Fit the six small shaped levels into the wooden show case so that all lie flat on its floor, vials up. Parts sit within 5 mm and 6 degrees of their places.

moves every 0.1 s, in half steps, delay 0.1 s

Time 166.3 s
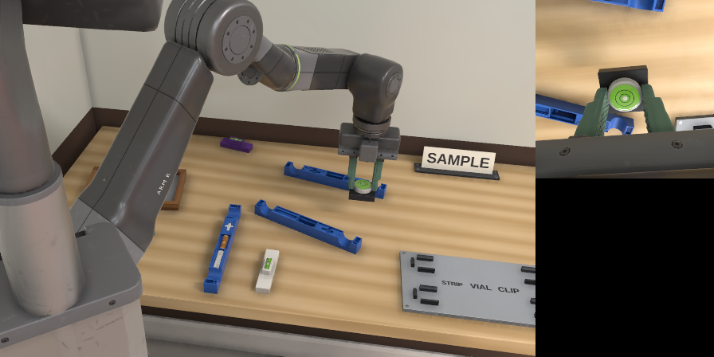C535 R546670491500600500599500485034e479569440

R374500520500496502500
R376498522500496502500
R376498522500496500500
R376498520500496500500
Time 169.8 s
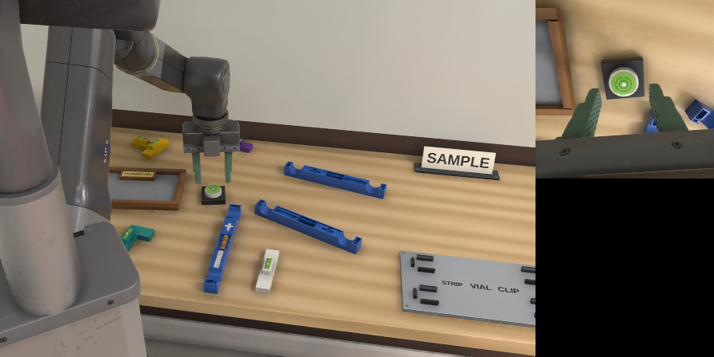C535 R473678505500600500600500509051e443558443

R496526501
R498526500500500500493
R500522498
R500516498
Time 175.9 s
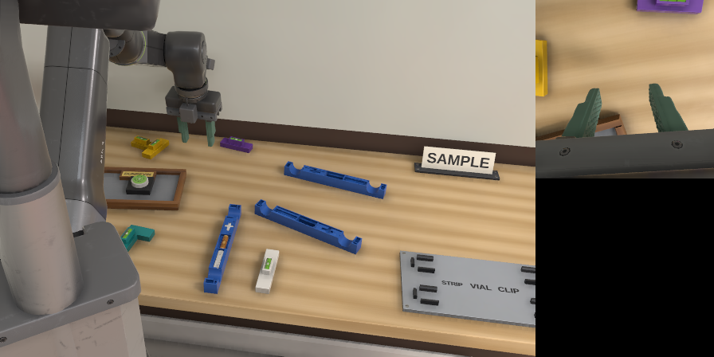C535 R465674540504599516597500474050e438567456

R575508565511514495500
R550512546508510497500
R528516527
R511510509504502499500
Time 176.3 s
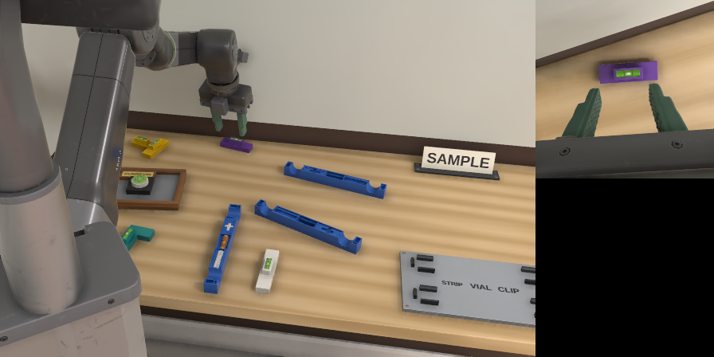C535 R481676554509597523593500464050e445576464

R502502500
hold
hold
R501508504
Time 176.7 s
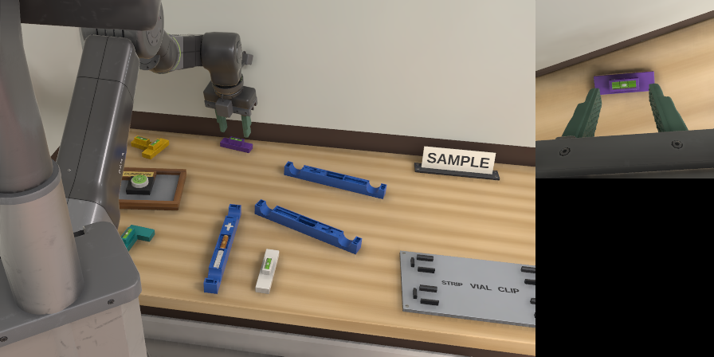C535 R483678555509597524593501463050e446578465

R501518510
R501526510
R501524504500500500493
R500520498
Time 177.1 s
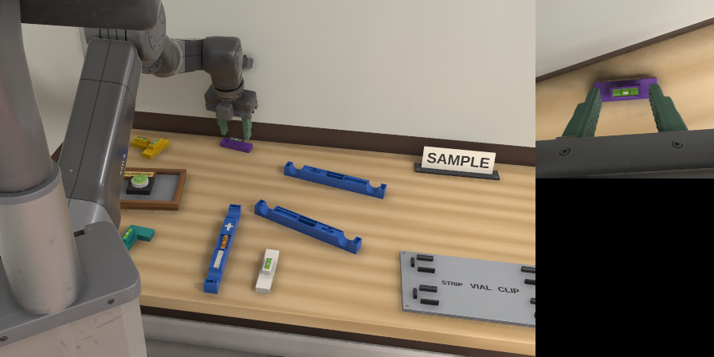C535 R483681557509597524593500463050e446581467

R500512498
R500506498
hold
hold
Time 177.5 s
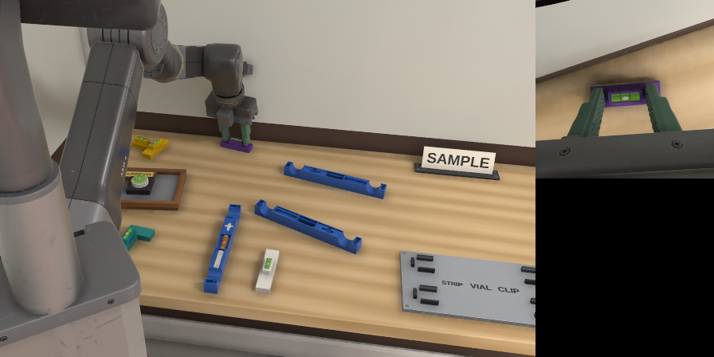C535 R483685557509597524593500463043e447583469

R499498496500500498482
hold
R498498498
hold
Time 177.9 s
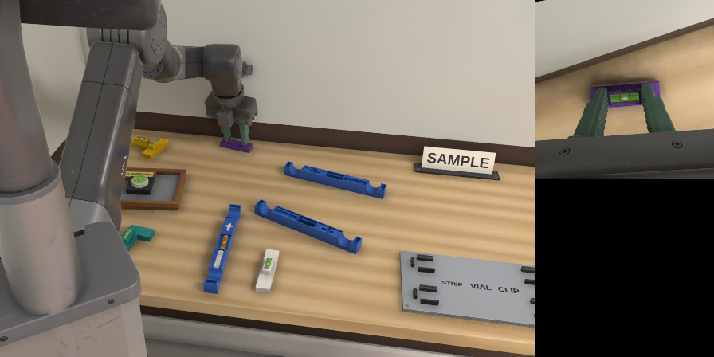C535 R483685557510597524593500463035e446583469

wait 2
R500480498
R495460495502496500500
R478436485502478500500
R456426471500458500500
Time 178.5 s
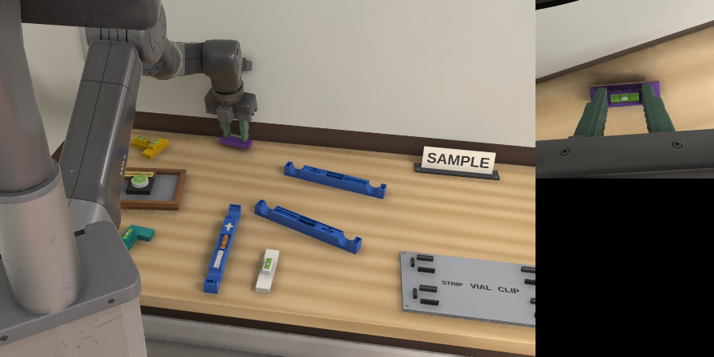C535 R483681557509597524593500464035e446581467

R427440453498438500500
R405468438498424502500
R397488435500418502500
R399494434500416500500
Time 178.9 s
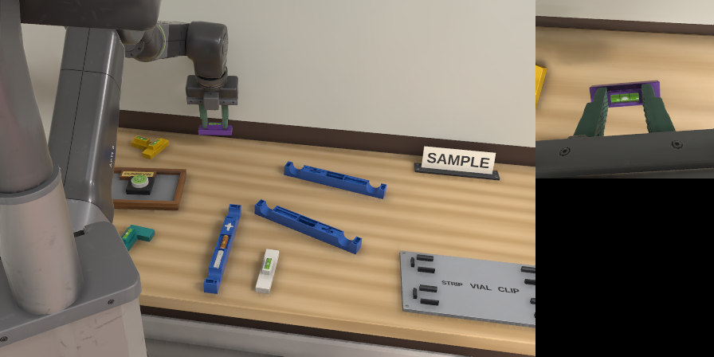C535 R468670548498597526600500507035e441568457

R403498436498414500500
R405498436498414500500
R405500434498414500500
R402500432500416500500
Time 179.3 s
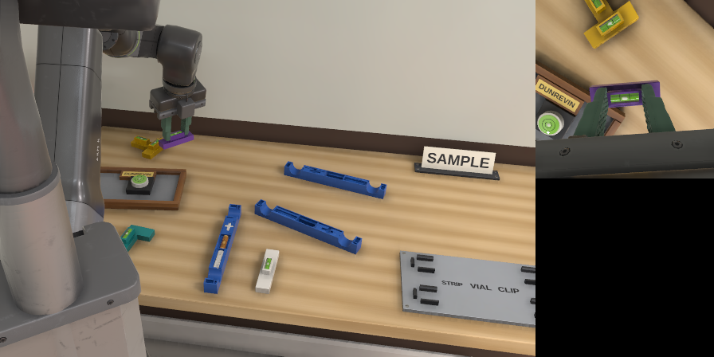C535 R447669535484597519576500565035e435561449

R400500430500418500500
R402504430498422500500
R416510440498438500500
R433518452500456502500
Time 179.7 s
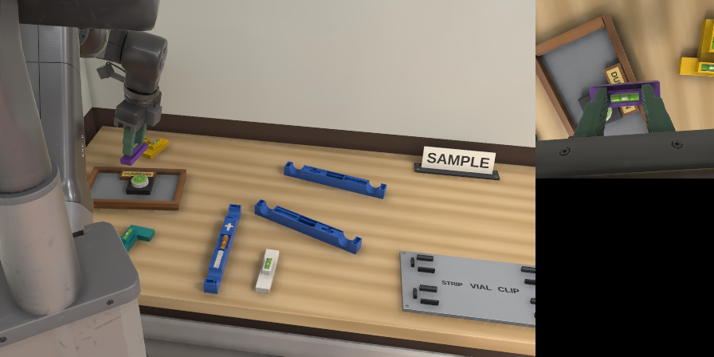C535 R426670520476597506525500597035e427557443

R460522469500474502500
R482522486500486500500
R497514494
R500504498
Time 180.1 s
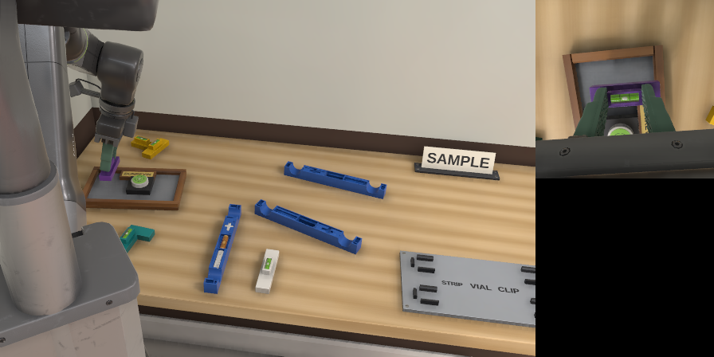C535 R416675513475597500502501600035e423557443

hold
hold
R500504498
R500510498
